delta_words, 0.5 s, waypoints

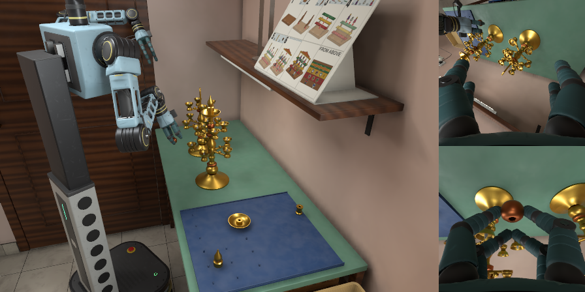R -195 585 1235, 40 91 6, -17 0 99, 25, tips 19 -20 131, 19 21 131, -19 6 127, -19 -6 127. L -350 297 1598, 41 81 -43, -8 50 86, 112, tips 19 66 131, 19 -66 131, -19 -66 131, -19 66 131. Base. Camera 782, 0 45 89, 100 1 0

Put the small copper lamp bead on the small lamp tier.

R right 65 up 128 away 153 tipaway 4 ccw 36 tipright 6 close 15t500513496i500480492m500495498r500505498 L right 0 B500500500
